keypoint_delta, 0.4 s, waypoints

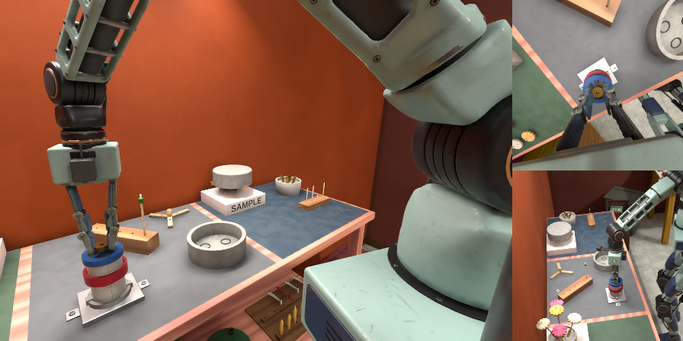R -296 250 424, 0 100 -1, 91 1 41, 22. Base. Camera 389, 0 26 97, 100 -1 0

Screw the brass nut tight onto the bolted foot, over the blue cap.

R501500499509500531491500469 B500500500
